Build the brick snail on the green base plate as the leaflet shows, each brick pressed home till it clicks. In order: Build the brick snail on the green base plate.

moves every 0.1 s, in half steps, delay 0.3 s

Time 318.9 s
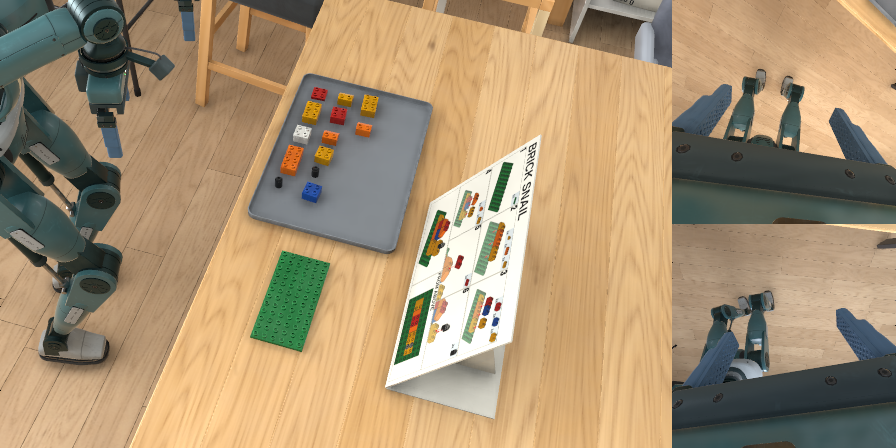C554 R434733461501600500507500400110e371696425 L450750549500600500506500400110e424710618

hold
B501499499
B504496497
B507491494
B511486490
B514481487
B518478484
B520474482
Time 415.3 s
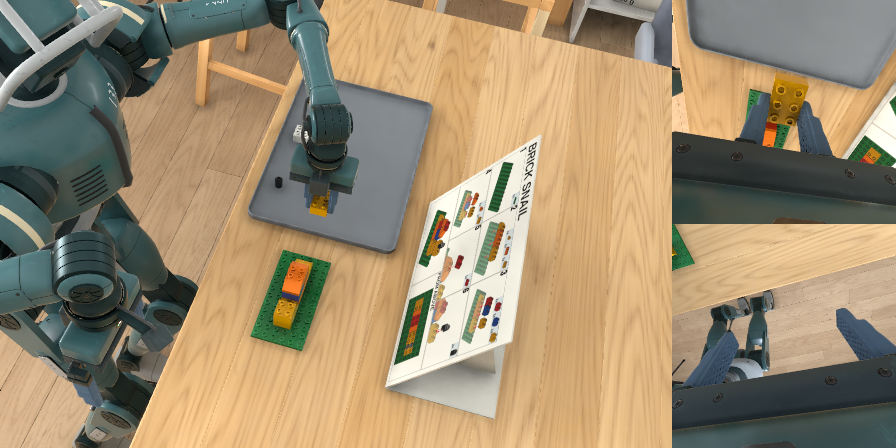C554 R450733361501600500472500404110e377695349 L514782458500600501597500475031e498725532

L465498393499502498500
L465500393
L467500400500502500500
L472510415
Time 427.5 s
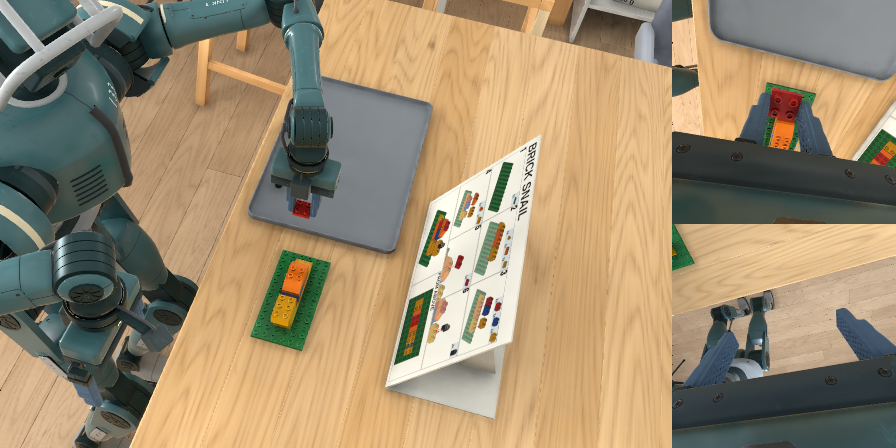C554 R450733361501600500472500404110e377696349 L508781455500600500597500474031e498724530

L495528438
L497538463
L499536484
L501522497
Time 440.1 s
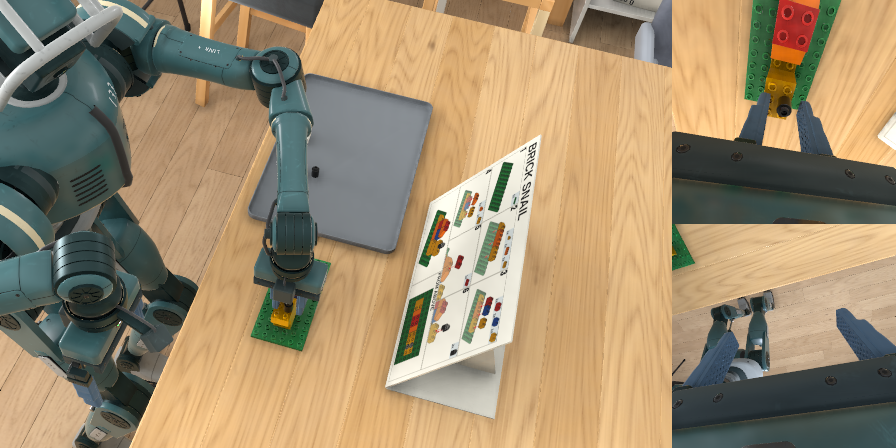C554 R450733361501600500472500404110e377696349 L503793417500600500596500473031e495731492

L504444531500508500500
L509454564500516500500
L514474589500522500500
L514490601500524500500
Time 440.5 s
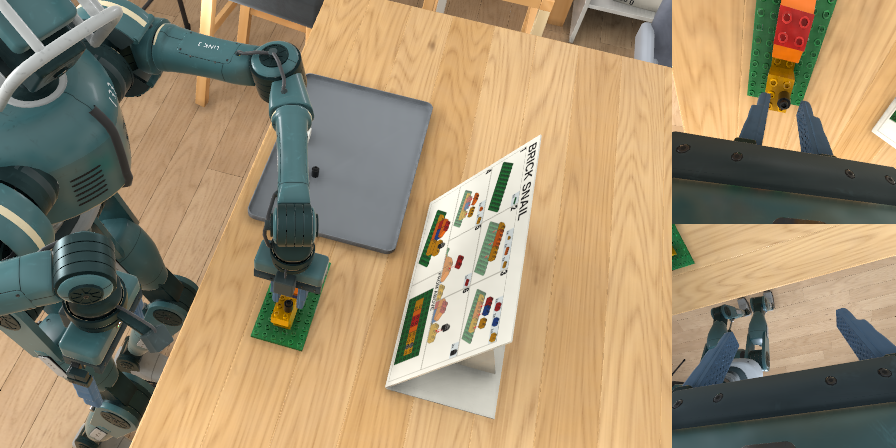C554 R450733361501600500472500404110e377696349 L503785418500600500596500472031e495726495

L515504605501526502500
L514512604501526502500e507502601
L515516605501526502500
L515514603501526502500
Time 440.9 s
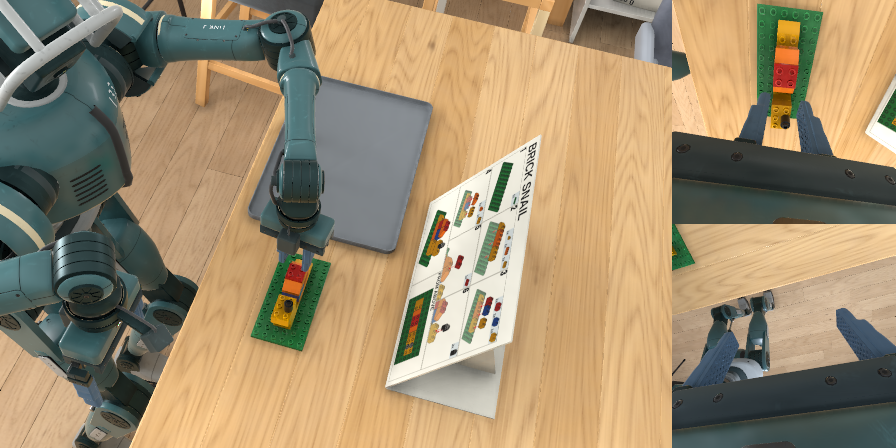C554 R450733361501600500472500404110e377696349 L506780437500600499590499457031e499724515

L515514603501526502500
L514514604502526499500
L514514604502526499500
L514514604500526500500
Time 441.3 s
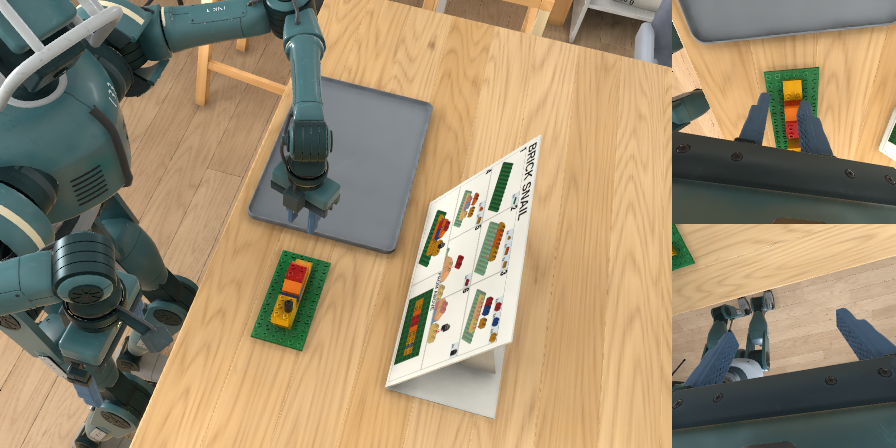C554 R450733361501600500472500404110e377696349 L509782459500600499581500441031e498726537

L514514604501526502500
L515514603501524502500e457510584
L515518598502524499500
L513522588502524499500
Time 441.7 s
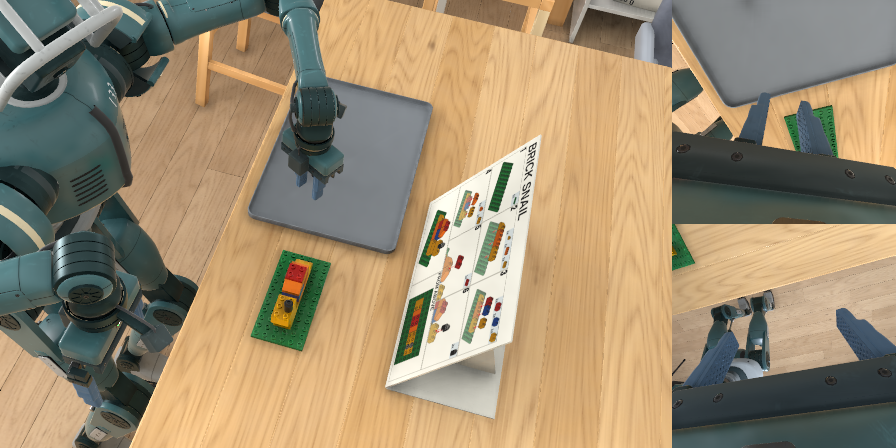C554 R450733361501600500472500404110e377696349 L511785481500600499568499427031e491730557

L509532568500520500500
L506540544500514500500
L503540522500508500500
L501530509
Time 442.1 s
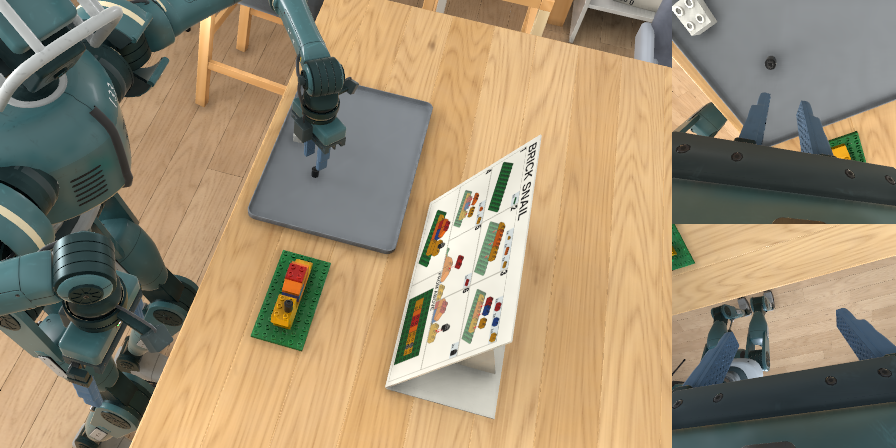C554 R450733361501600500472500404110e377696349 L514790501500600500554500416031e482734571

L501518502
L501506502502500499500
hold
L500500500
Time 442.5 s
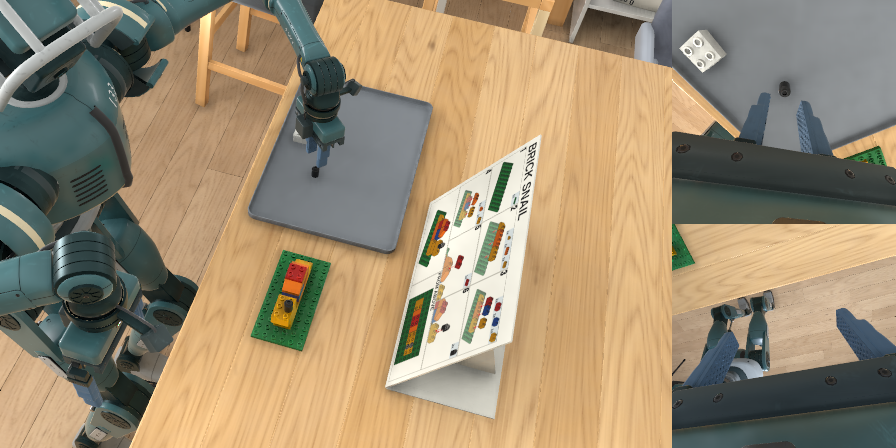C554 R450733361501600500472500404110e377696349 L515797505500600499549499413031e480736572

hold
L499504498
L499508498
L501518497
L501528497
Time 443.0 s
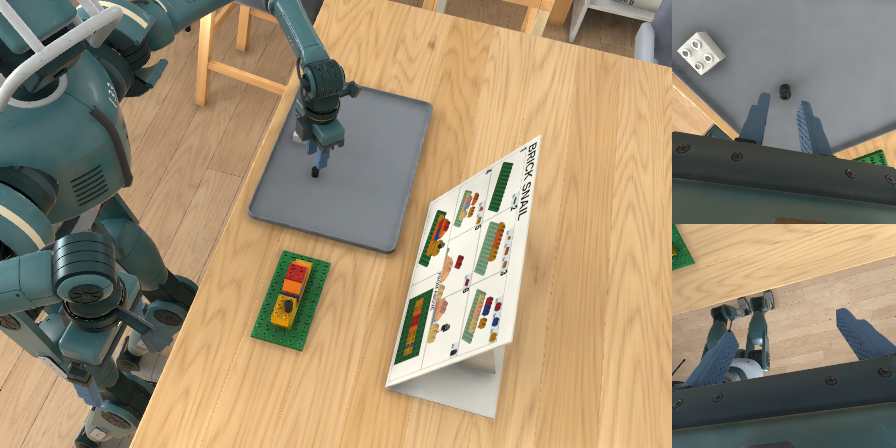C554 R450733361501600500472500404110e377696349 L515797505500600500549500413031e480736572

L501534497
L500534500
L500528500
L500518500
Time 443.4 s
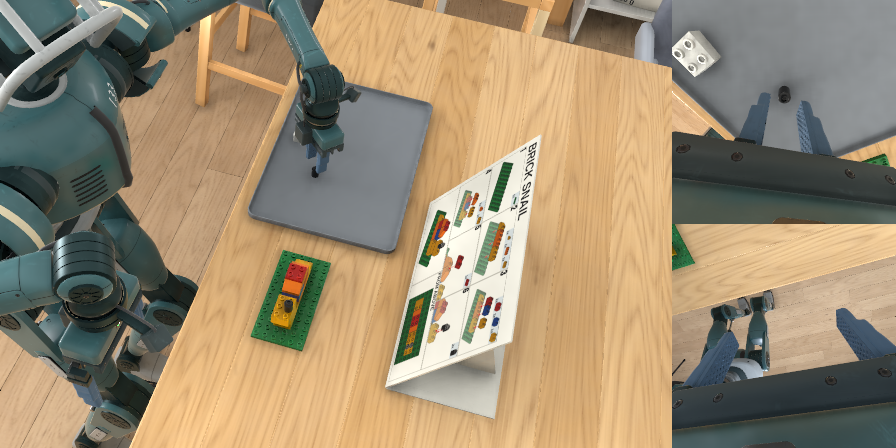C554 R450733361501600500472500404110e377696349 L515801505500600500549500413031e481738572

L500510500
hold
hold
hold
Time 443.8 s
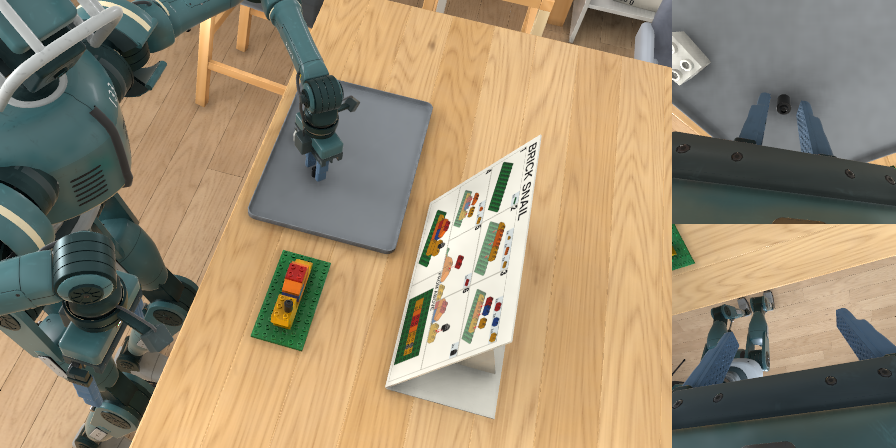C554 R450733361501600500472500404110e377696349 L515807504500600500549500413031e481740571

L500500500500500500469
hold
hold
hold
hold
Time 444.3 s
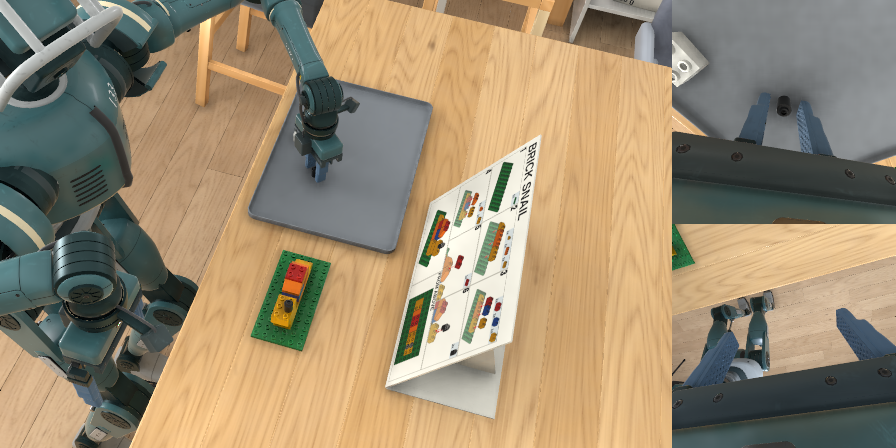C554 R450733361501600500472500404110e377696349 L515807505500600500549500413024e481740571

hold
L500494500
L500482500
L499462498500502500500
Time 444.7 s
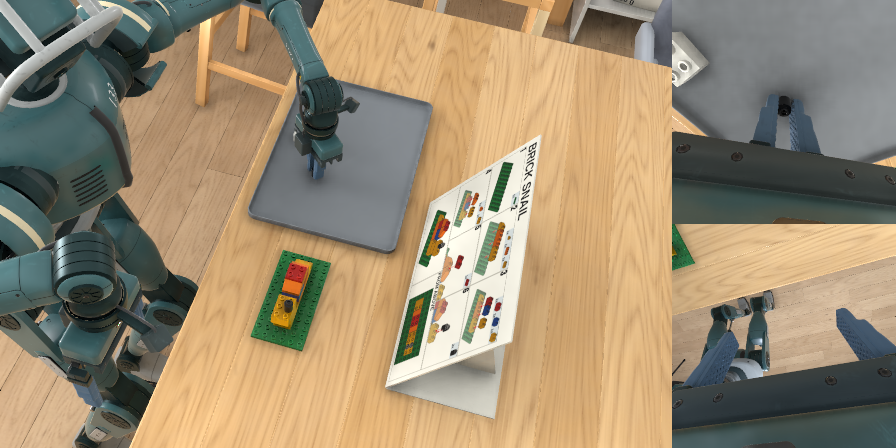C554 R450733361501600500472500404110e377696349 L515807505500600500549500413014e481740571

L499442496e498476501
L497422485500508500500e503464493
L494410470501516502500
L490412449501524502500
